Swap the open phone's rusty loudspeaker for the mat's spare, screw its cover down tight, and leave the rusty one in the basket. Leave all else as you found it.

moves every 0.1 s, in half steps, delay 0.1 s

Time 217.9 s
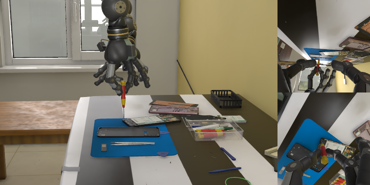C513 R488567535507599507570490571005t500487644i523578645m500510646r477578645e513470468 L491571579504571429600500505029t500525629i523398629m500478631r477397629e438466654

hold
R499504497500452500500
R500504496499404502500
R502504494499388502500e505474487
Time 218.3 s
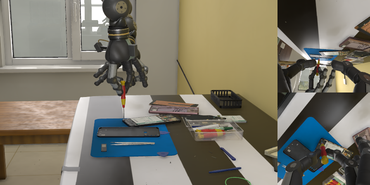C513 R488567535505599509551490585005t500487644i523578645m500510646r477578645e513469468 L491571579504571429600500505029t500525629i523398629m500478631r477397629e438466654

R503504497500384500500
R503504499500384500500e501466507
R503504499499384502500
R503504499499384502500
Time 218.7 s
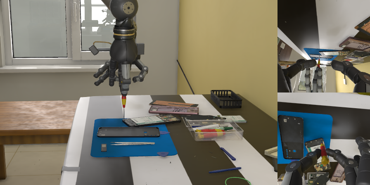C513 R489567535496600509459490591005t500487644i523578645m500510646r477578645e514460468 L491572578503571429600500505029t500525629i523398629m500478631r477397629e438466654

R500504500499384502500e493468532
R500504500500384500500
R500504500500382500500
R498504499498384499500
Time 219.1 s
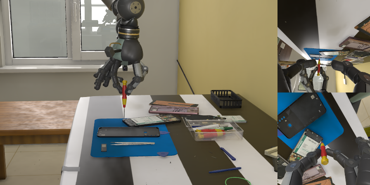C513 R489568535491600504408490538005t500487644i523578645m500510646r477578645e513454472 L491571578504571429600500505029t500525629i523398629m500478631r477397629e438466654

R499504502498384499500e487490540
R497504501499384502500e489512530
R496504500499384502500e492522523
R496504498500384500500e493518521 L499498497
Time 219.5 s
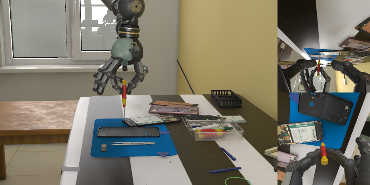C513 R489568536491600496411490455005t500487644i523578645m500510646r477578645e511451480 L491571579504571429600500505029t500525629i523398629m500478631r477397629e438466654

R496504500498384499500e495520522
R494504499498382499500e494522519
R494504499498384499500e494510519
R494504498499384502500e495508513
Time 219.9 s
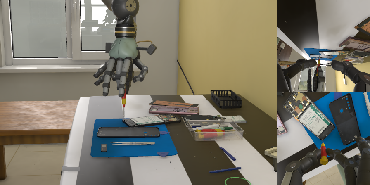C513 R489568536498600491476491403005t500487644i523578645m500510646r477578645e509455484 L491571578504571429600500505029t500525629i523398629m500478631r477397629e438466654

R493504495499382502500e499518502
R493504495500382500500e500510500
R495504496500384500500e502510496
R498504495498384499500e504510491 Le500502500
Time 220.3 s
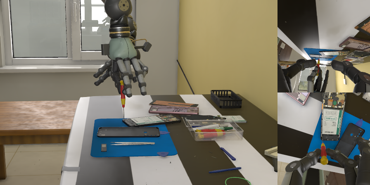C513 R488568536507600493566490426005t500487644i523578645m500510646r477578645e509456485 L491572578503571429600500505029t500525629i523398629m500478631r477397629e438466654

R496504494498390499500e506510485 Le503502499
R498498495500432500500
R497494497500484500500
R498492499500542500500
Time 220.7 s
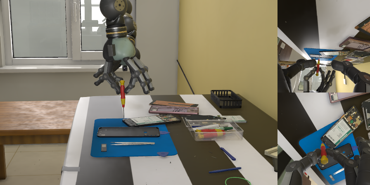C513 R488567535510599497594490467005t500487644i523578645m500510646r477578645e510456483 L491572578503571429600500505029t500525629i523398629m500478631r477397629e438466654

R499492502502590501500e500512504
R501494503502612501500
R500496500500614500500
R501498498501616498500e500512500
